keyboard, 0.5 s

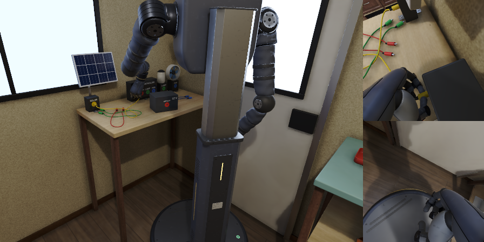R 226 801 1106, -54 78 -31, 64 63 45, 11, tips 18 29 106, 18 65 108, 6 43 74, -10 40 66, -22 39 59. L -276 483 1485, 10 83 55, 57 -50 66, 0, tips 17 -36 106, 19 -56 107, 7 -45 63, -10 -43 56, -22 -42 51. Base. Camera 1319, 1 40 92, 100 -3 0

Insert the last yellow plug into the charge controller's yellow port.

L> a9 r2 w9 k4 q9 l4
